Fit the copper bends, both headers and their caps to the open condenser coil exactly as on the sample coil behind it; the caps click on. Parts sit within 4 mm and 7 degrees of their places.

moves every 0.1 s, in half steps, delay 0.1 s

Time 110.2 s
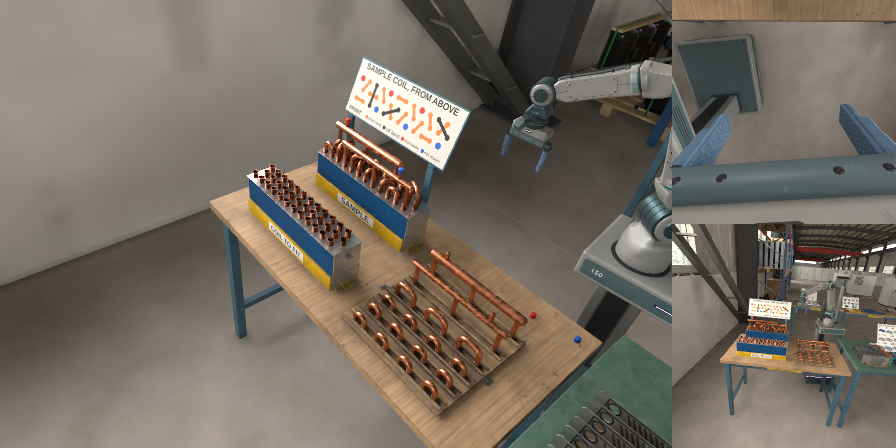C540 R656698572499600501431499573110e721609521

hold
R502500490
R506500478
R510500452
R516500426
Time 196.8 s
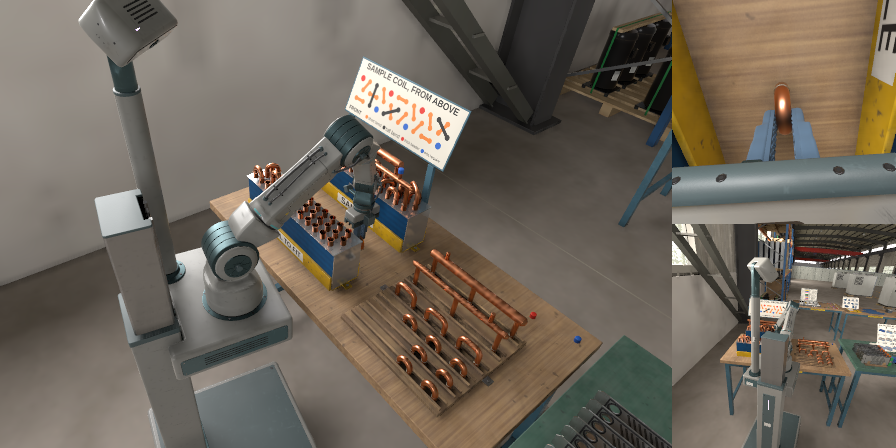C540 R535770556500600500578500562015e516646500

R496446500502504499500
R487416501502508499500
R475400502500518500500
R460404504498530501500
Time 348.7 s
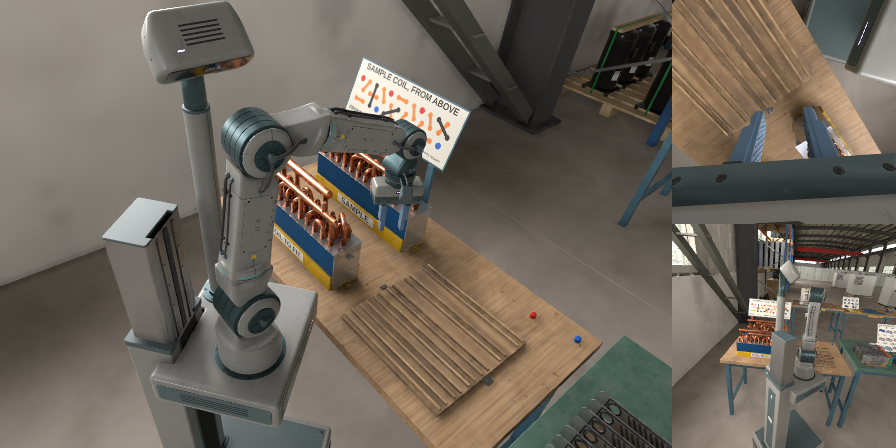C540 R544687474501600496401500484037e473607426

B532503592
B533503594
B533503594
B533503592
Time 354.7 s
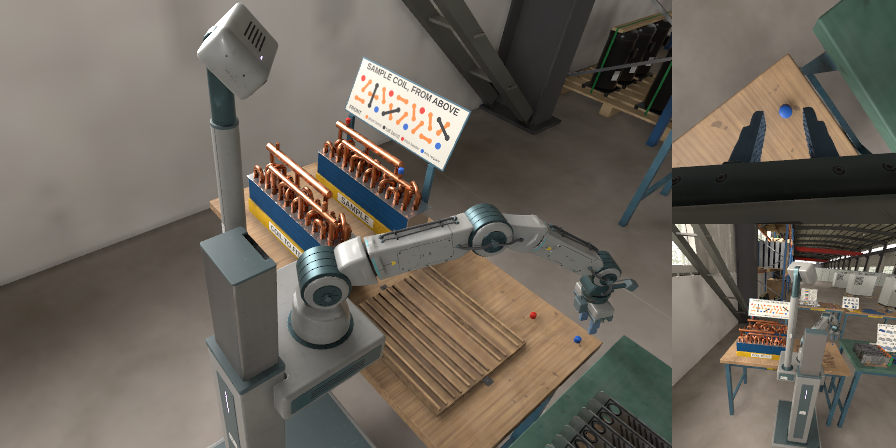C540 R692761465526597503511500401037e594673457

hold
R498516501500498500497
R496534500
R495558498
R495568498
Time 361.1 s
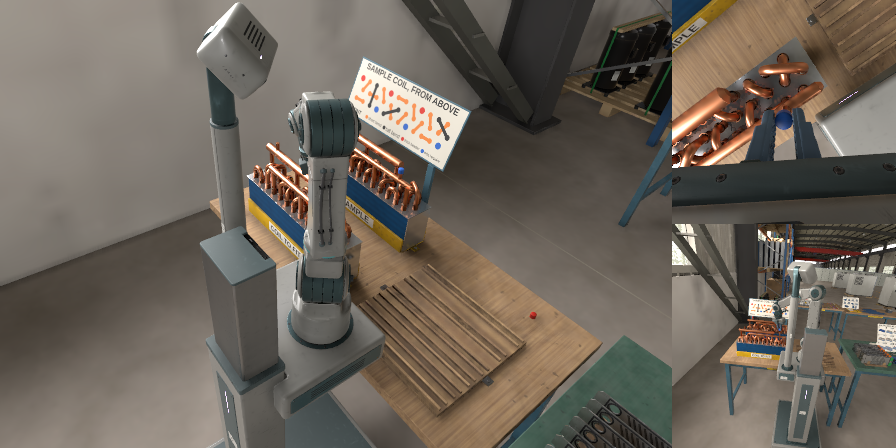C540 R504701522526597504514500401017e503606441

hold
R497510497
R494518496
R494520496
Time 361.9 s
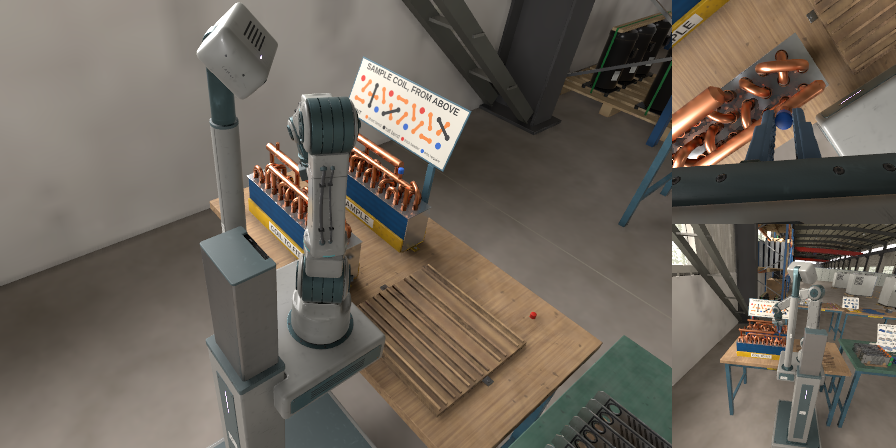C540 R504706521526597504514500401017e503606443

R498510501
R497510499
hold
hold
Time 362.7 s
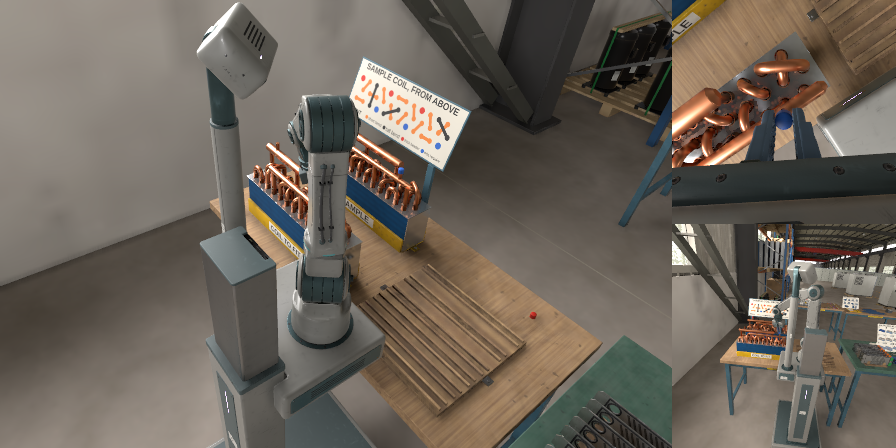C540 R504708521526597504514500401017e503606445

R500518500
R500512500
R500506500
hold
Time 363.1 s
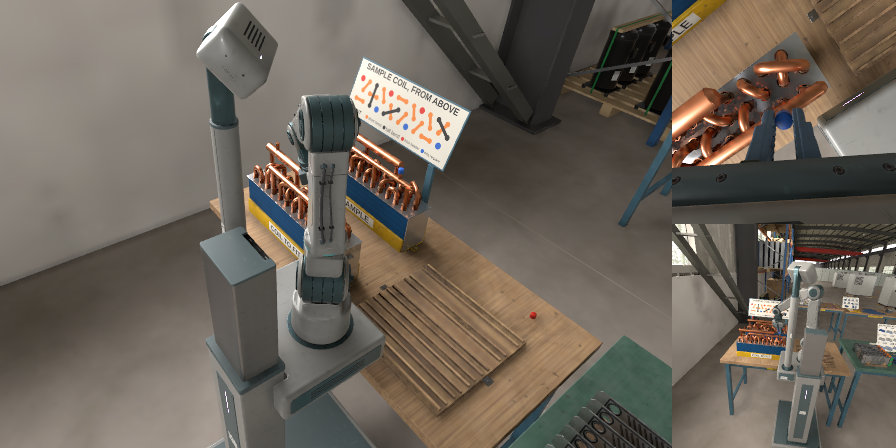C540 R504709521526596504514500401017e503606445

R500504500
hold
hold
R500500500
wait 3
R500500500500500500517
hold
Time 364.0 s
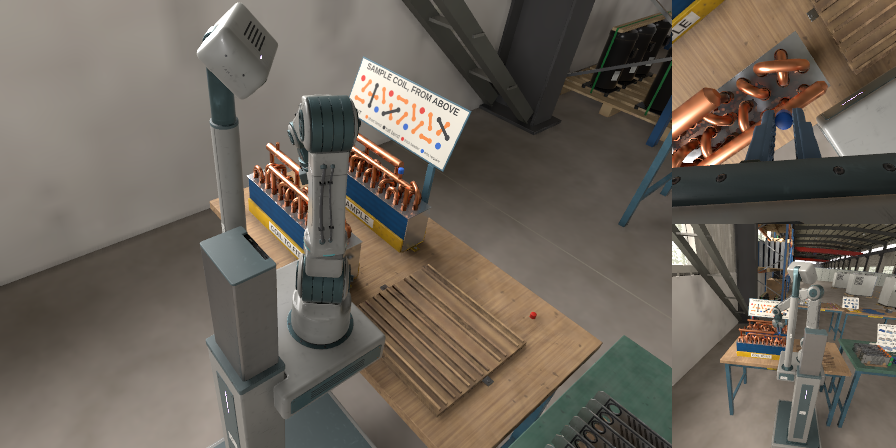C540 R504709521526597504514500401017e503606445

hold
hold
R500494500
R500482500
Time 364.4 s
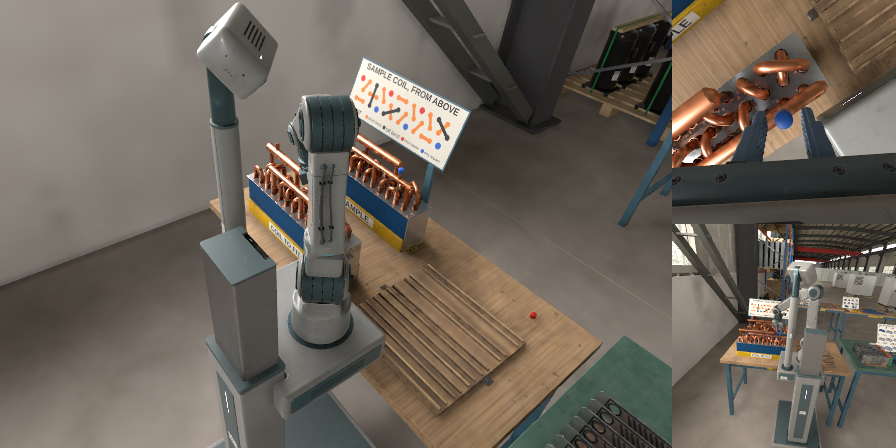C540 R504709521526597504514500401034e503606445

R503466501
R510450498
R525450493
R551476487
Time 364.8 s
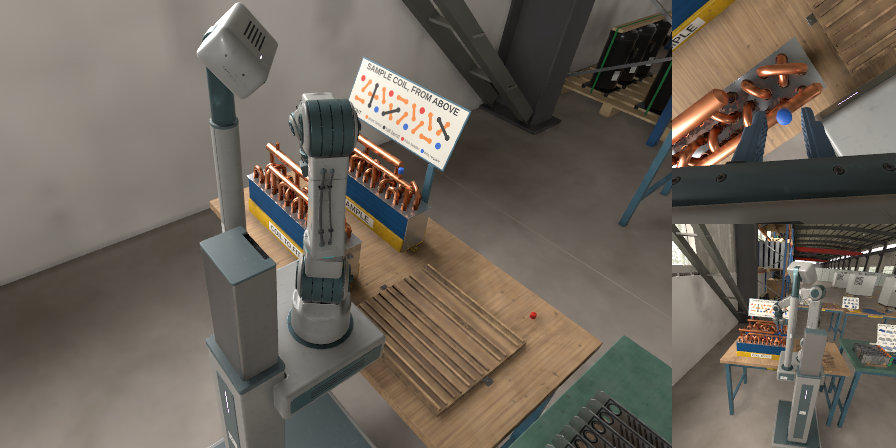C540 R505701521526597504515500401034e503606441

R575506483499500503500
R593528479498498505500
R603536477
R605540476500498504500
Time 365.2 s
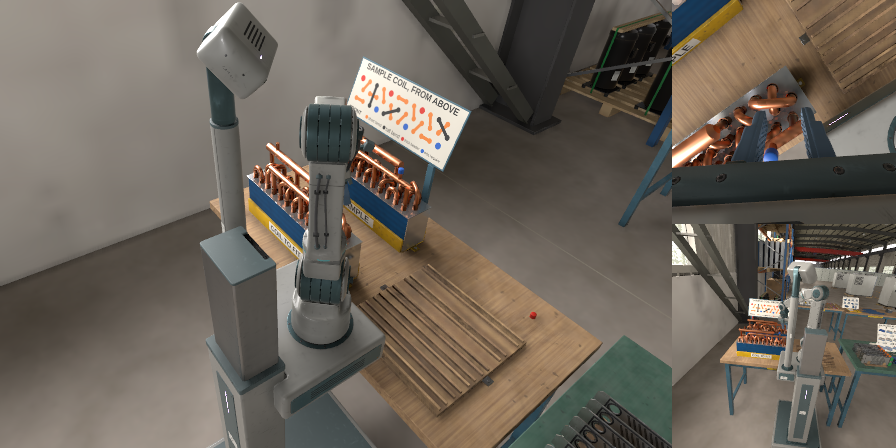C540 R521702518523597504515500401034e503606437

R604542474500498504500
R603544475500498504500
R603544477500498504500
R603544477498498505500
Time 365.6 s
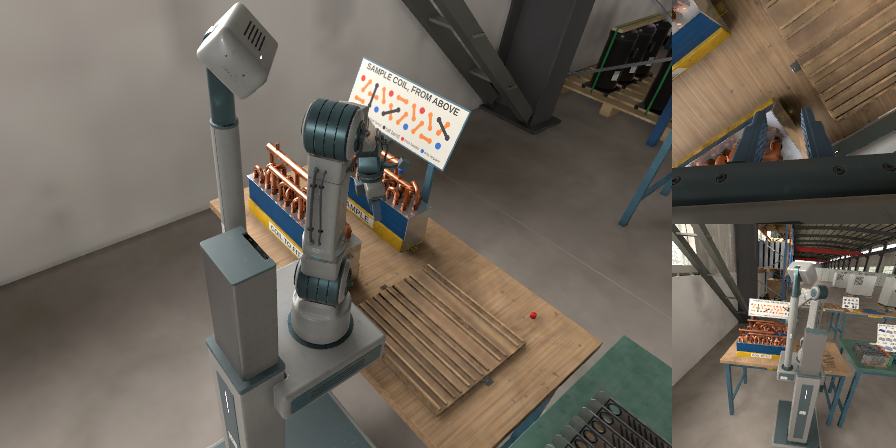C540 R542711513520598504516500401034e505606440

R605544476498498505500
R605544476500496504500
R603544477500496504500
R603542477500498504500
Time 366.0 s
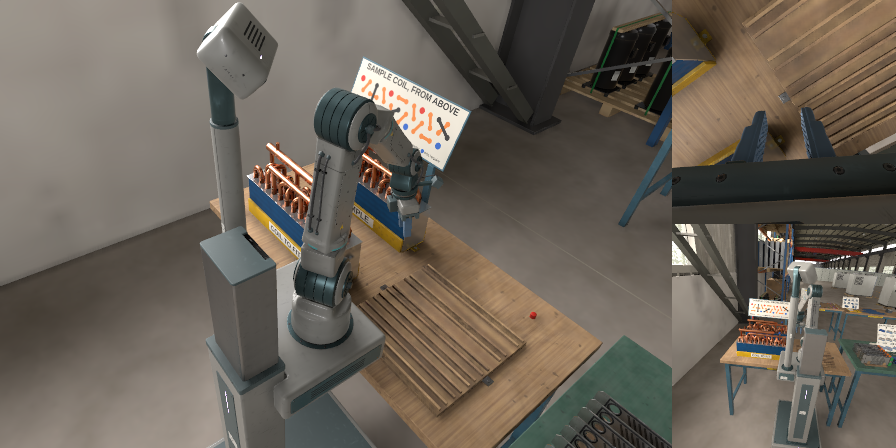C540 R564720508516599503519500402034e511607451

R603542477500498504500
R605542476500498504500
R605544476500496504500
R605544476500496504500
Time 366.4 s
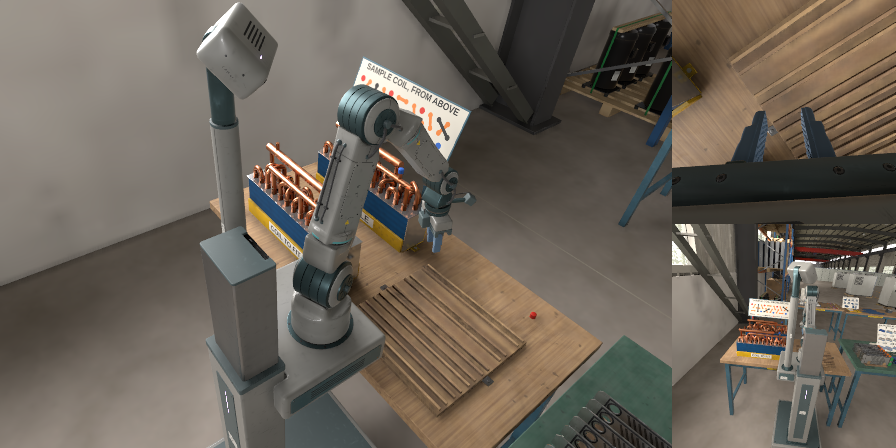C540 R585729503512599503520500402034e522610464

R603544477500498504500
R603542477500498504500
R603542477498498505500
R603542477498496505500
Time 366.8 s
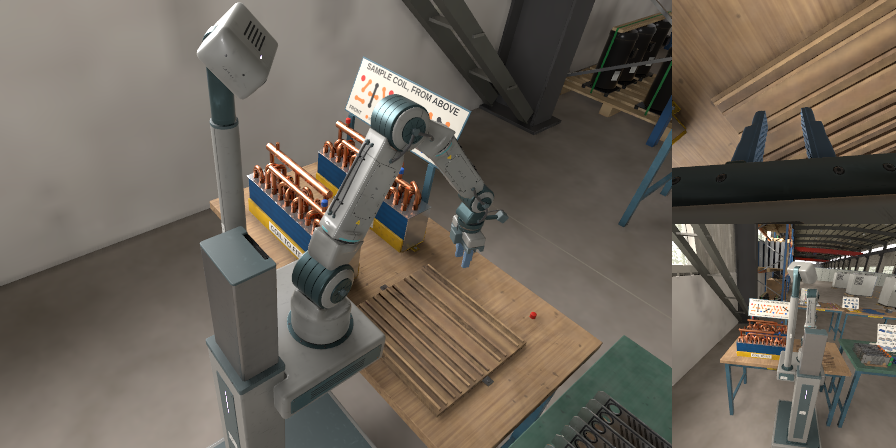C540 R607738498508600502522500402034e540618473

R603544477
R605544476499498503500
R603544477500498504500
R603544477500498504500
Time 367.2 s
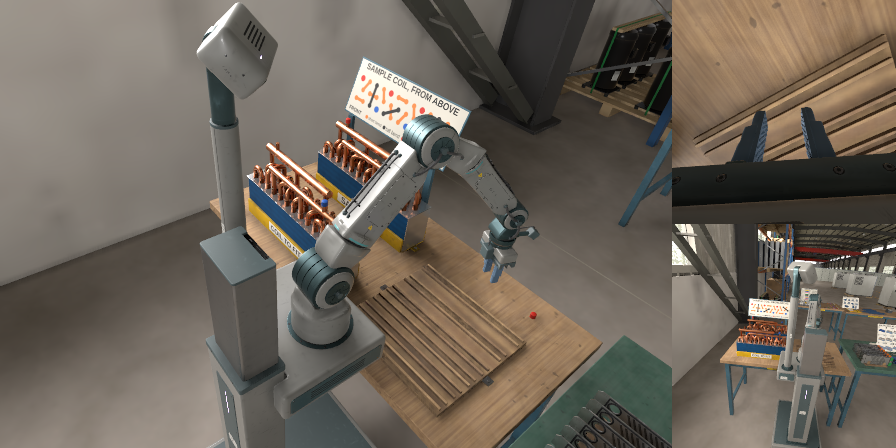C540 R628747493504600501524500403034e558630476

R604542474500498504500
R605542476499498503500
R600542479499498503500
R588538482
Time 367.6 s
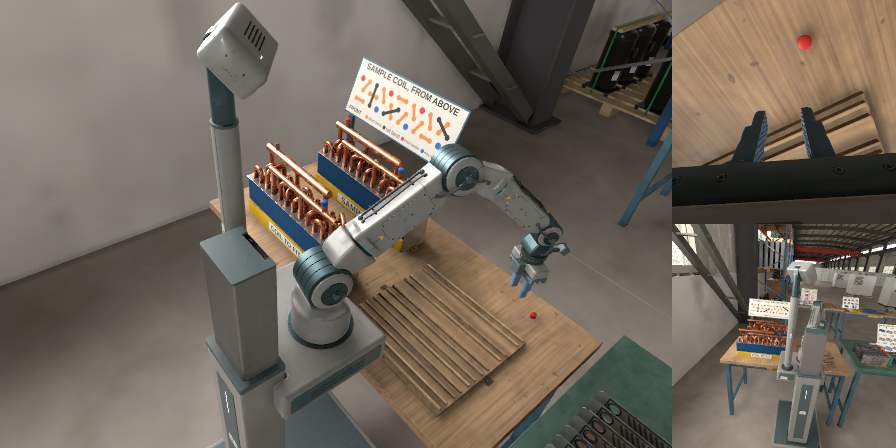C540 R649756488501600500525500403034e575646475

R572530484500498500500
R550520489
R528510494
R512504497
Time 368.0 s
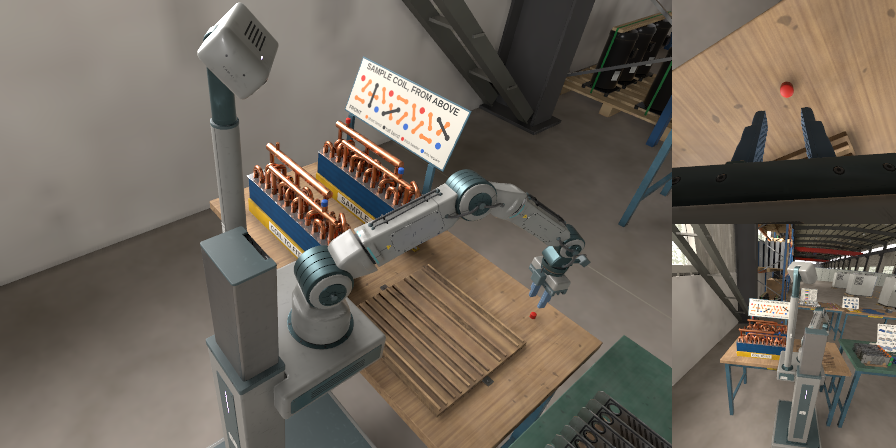C540 R663762486500600500526500404034e585661472

hold
hold
hold
R502514499
R504534498
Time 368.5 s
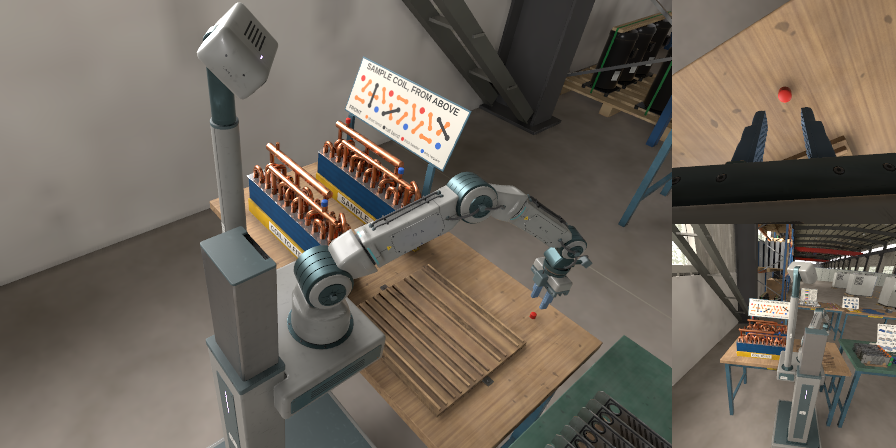C540 R663762485500600500526500404034e586662472

R504558500
R504566500
R502558499
R500538500
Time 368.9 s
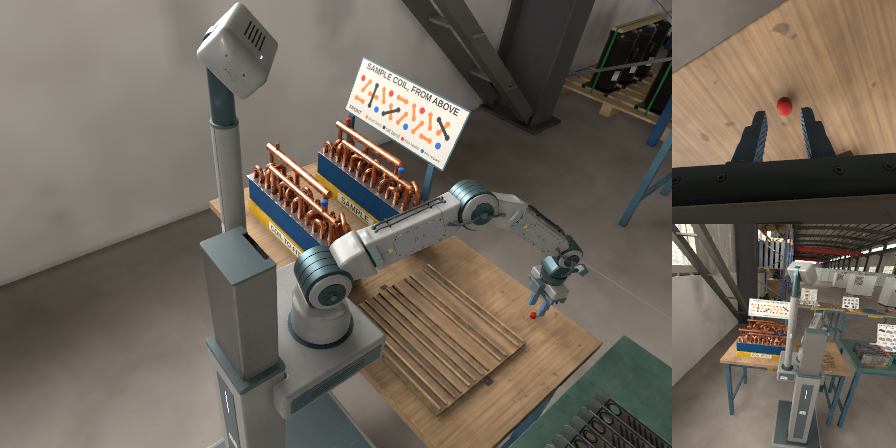C540 R664772485500600500526500404034e589669472

R500518500
hold
hold
hold
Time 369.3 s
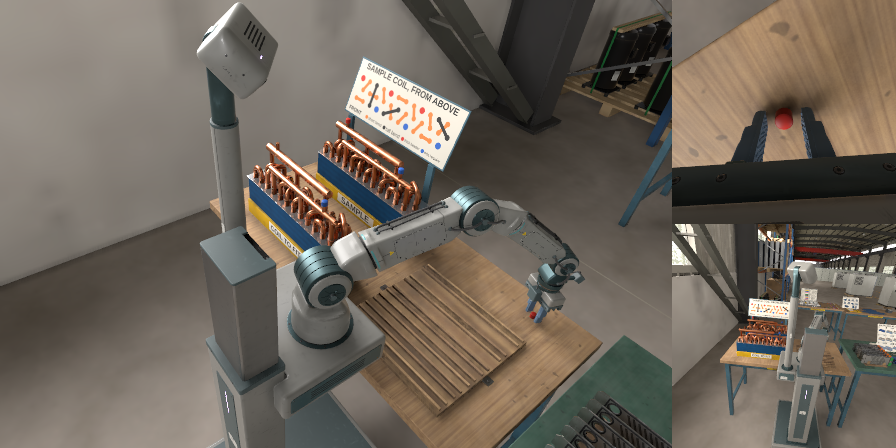C540 R664777485500600500526500404034e590672472

R500498500500500500466
hold
hold
hold
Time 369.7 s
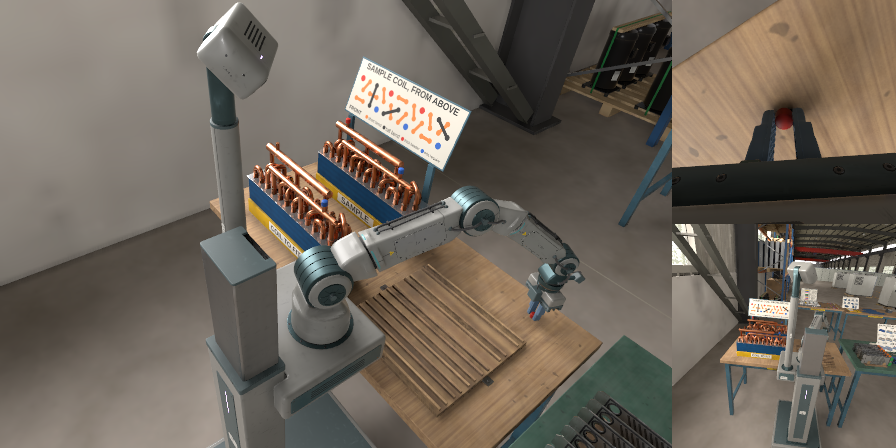C540 R664777485500600500526500404017e590672472

R500498500
R500484500
R497464503e489478509
R481438511
R459422522
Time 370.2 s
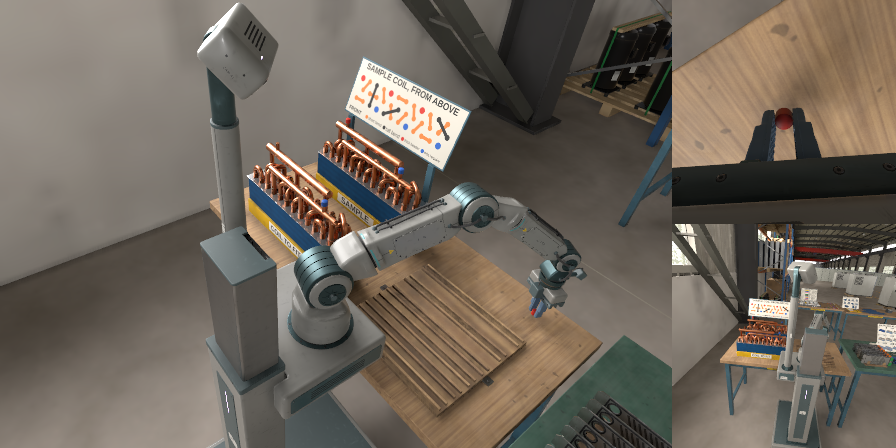C540 R664772485500600500526500403017e589670473

R438420533
R421430543
R414438548499502503500
R414438548
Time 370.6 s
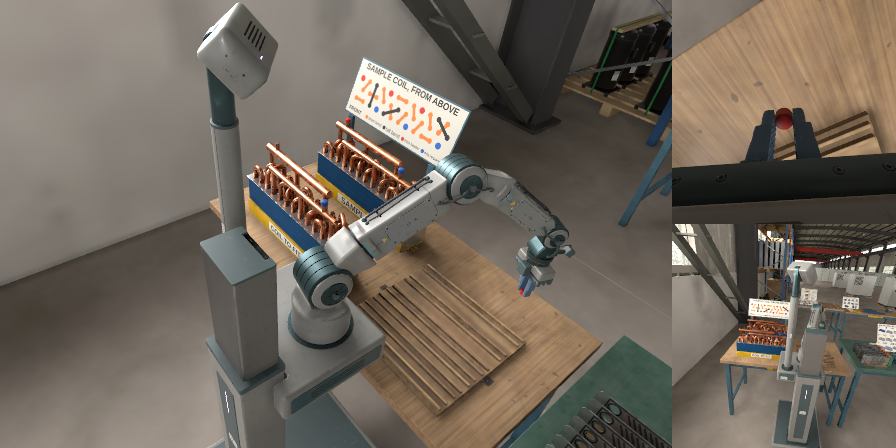C540 R651757493501600500526500404017e579653477

R416438547500502500500
R414438548500502500500
R414436548
R414438548499502503500
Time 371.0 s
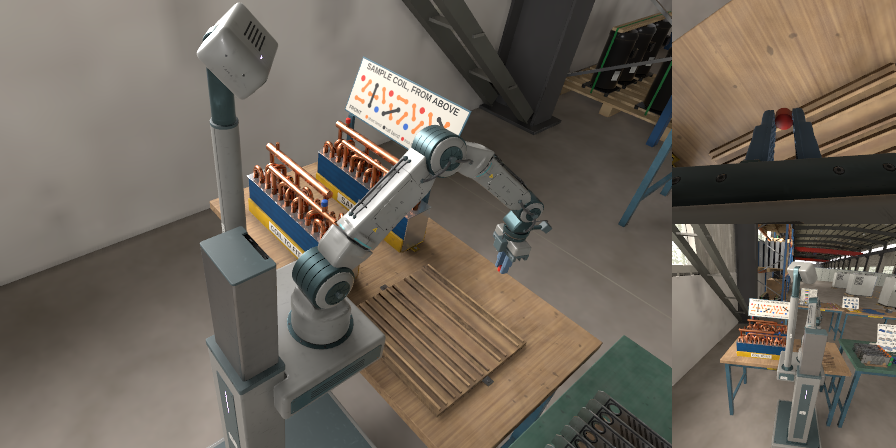C540 R633744503501600500525500403017e565638480

R414438548
R414438548500504500500
R414436548
R416438547
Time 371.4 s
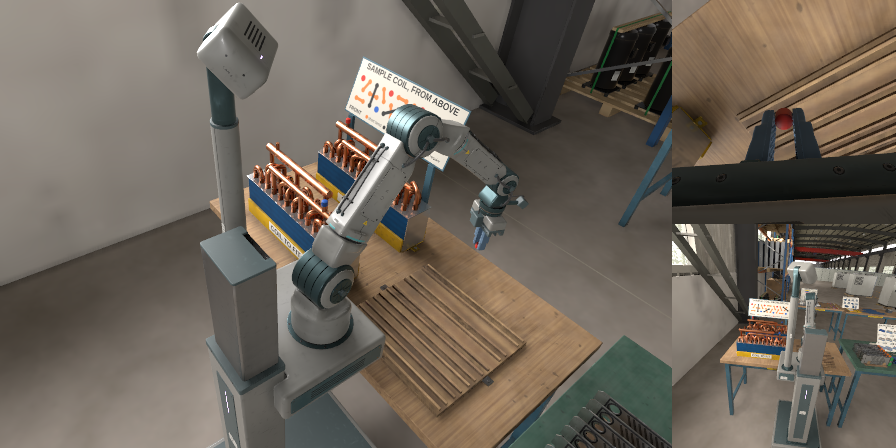C540 R615731513501600500523500403017e550627481

R416438547499502503500
R416438547
R414438548
R414438548500502500500
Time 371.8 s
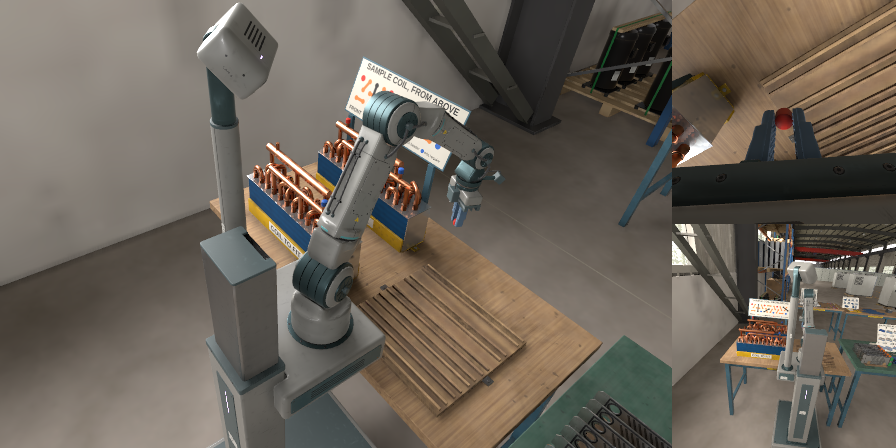C540 R598719522500600500522500402017e536619479

R415438550
R414438548
R412442549
R411450552501502502500
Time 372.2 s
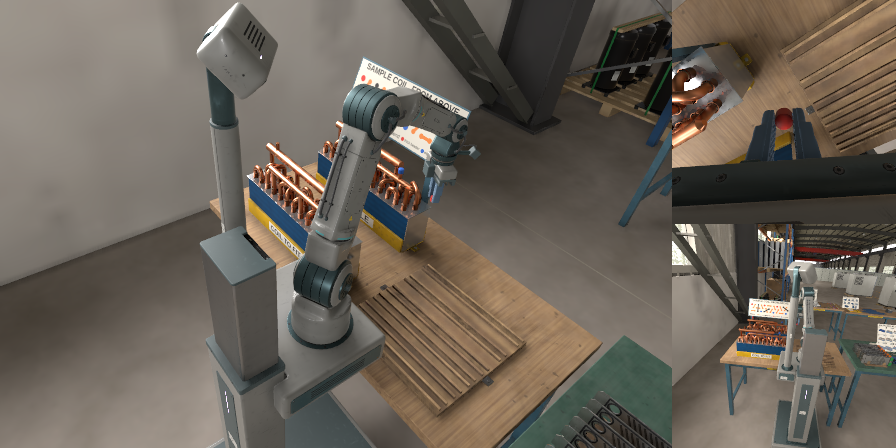C540 R580706532501600500521500402017e525614474

R407460553
R404472555500502500500
R402484555500502500500
R401492558500502500500
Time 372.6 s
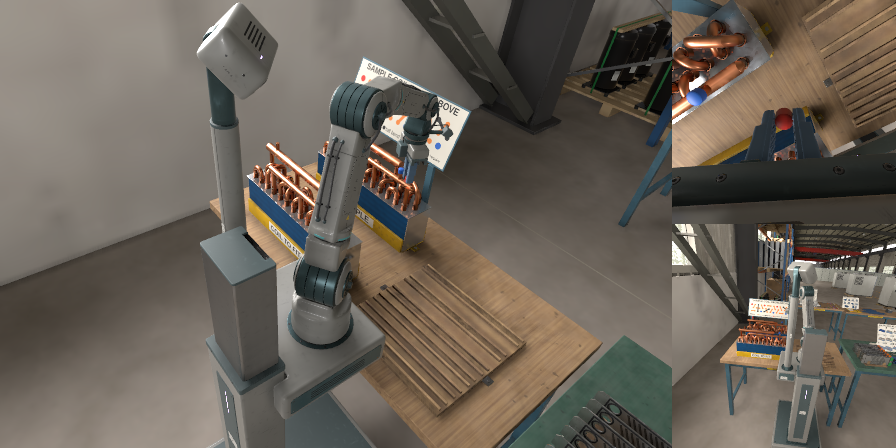C540 R561698543500600500520500402017e517612472

R401496558
R398498557500502500500
R398498557
R400500556500502500500
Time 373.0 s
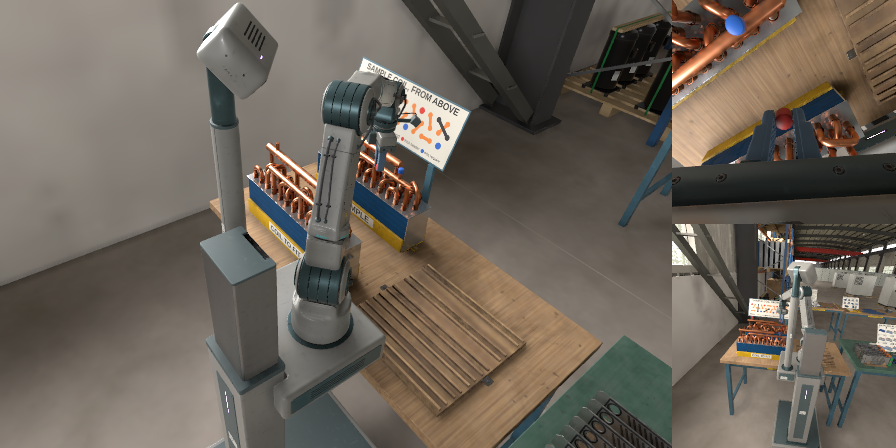C540 R540697555501600500518500402017e513612475

R401498558
R398498557500502500500
R398498557
R398500557501502502500e464520542
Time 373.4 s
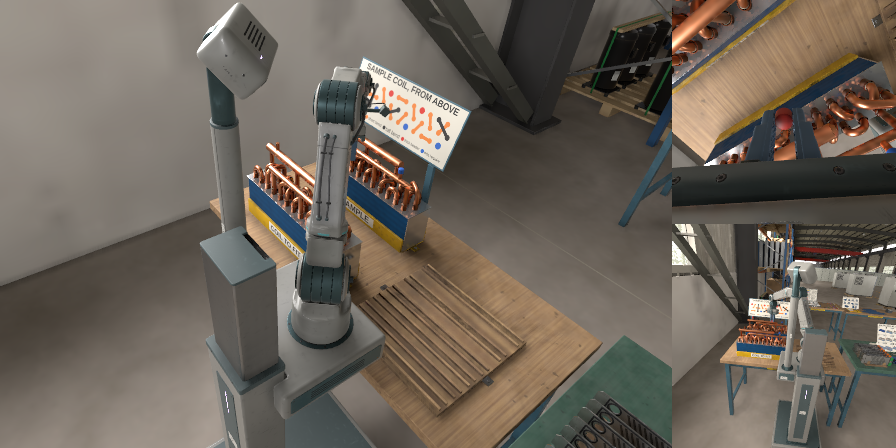C540 R519697567501600500517500401017e508615482

R400498556501502502500e463524545
R398498557500502500500
R401498558
R399500559502502499500
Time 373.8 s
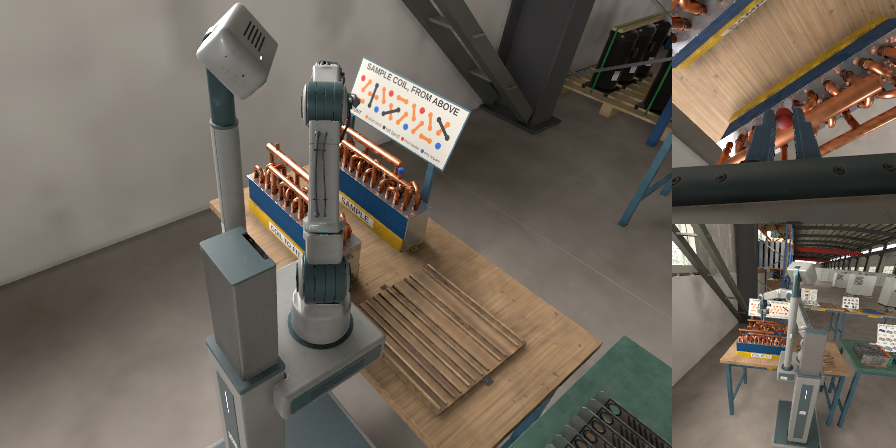C540 R499697578500600499516499401017e501620491

R398500557
R398498555
R400498556
R406500554
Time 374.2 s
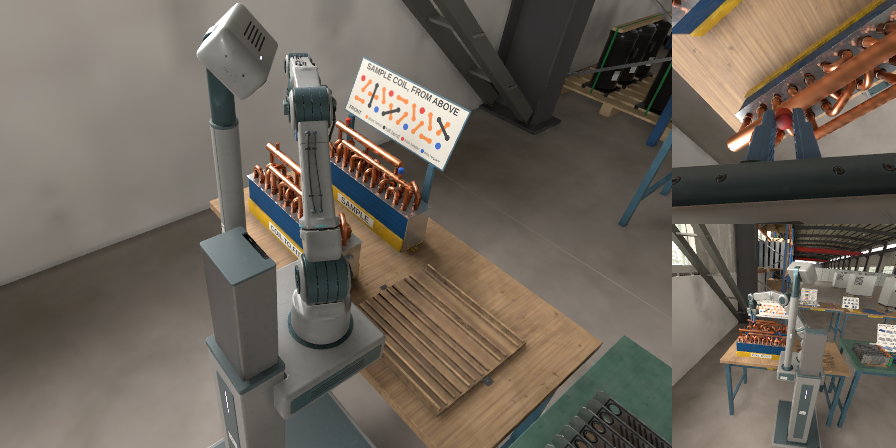C540 R478696590500600500515500401017e493628502

R421510545
R440520533
R469526518
R488524507
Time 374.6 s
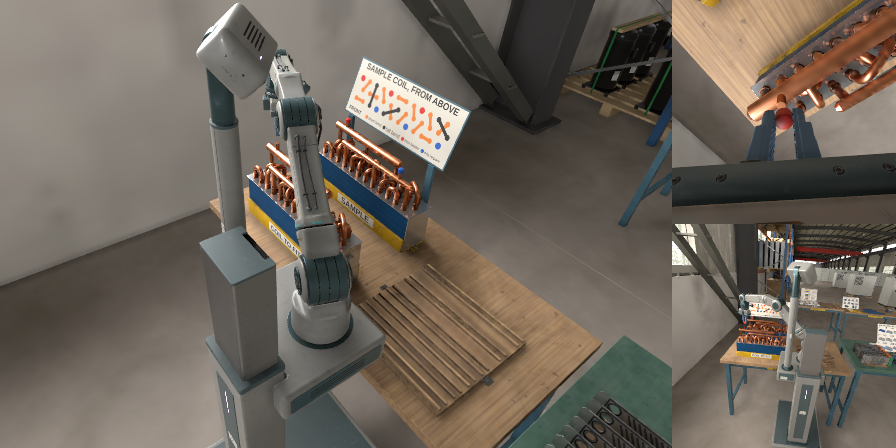C540 R463699598500600500515500401017e485640512

R500516500
hold
hold
R500498500500502500500
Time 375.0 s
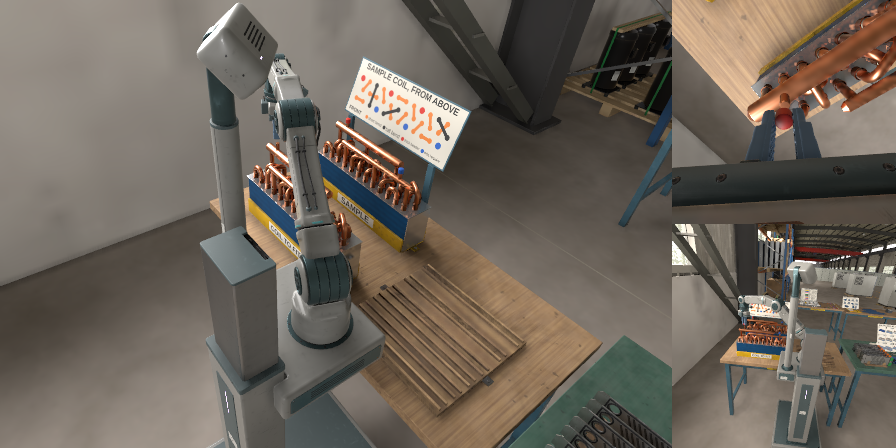C540 R462702599500600500515500401017e484641513

hold
hold
R504508498
R506516498
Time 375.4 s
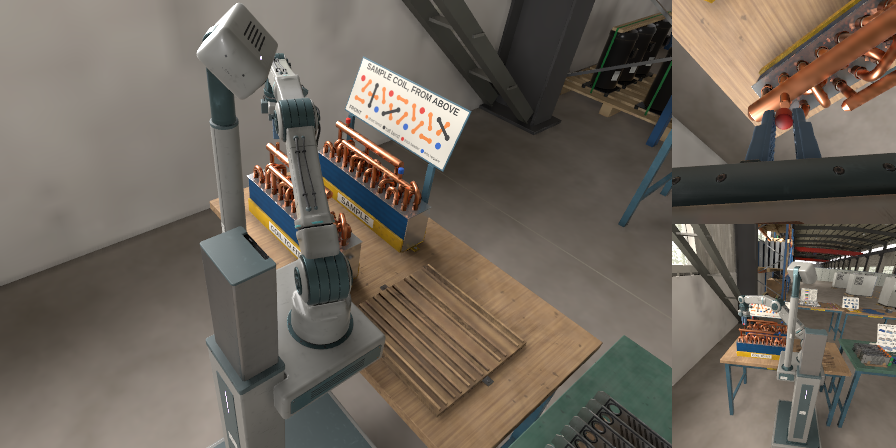C540 R462702599500600500514500401017e484641513

R506518498
R502516499
R504514500
R506514499
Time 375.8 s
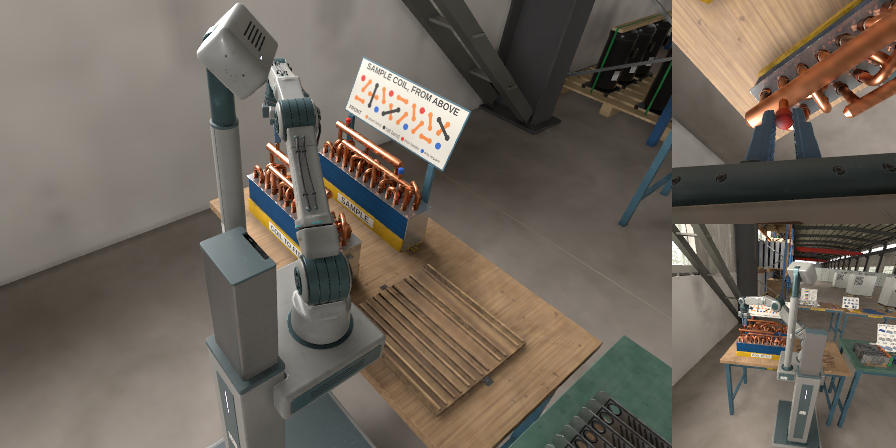C540 R463706598500600500514500401017e484641513

R504514500
R500512500
hold
R500510500
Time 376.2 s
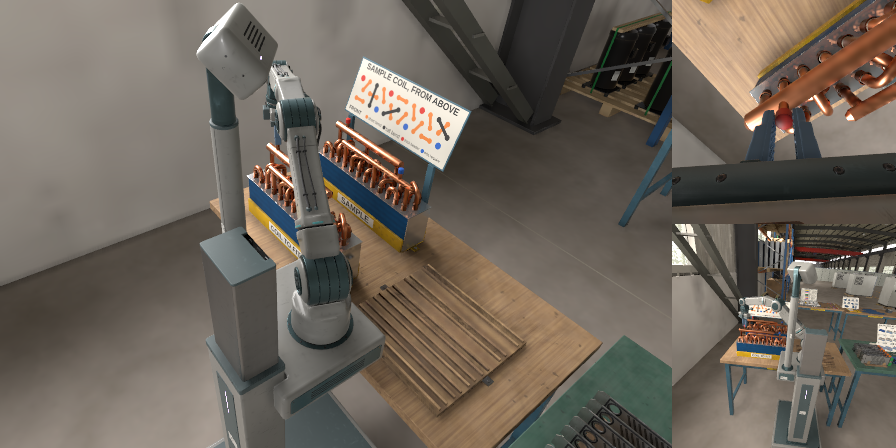C540 R463708599500600500514500401017e485641513

hold
hold
hold
hold
R500508500
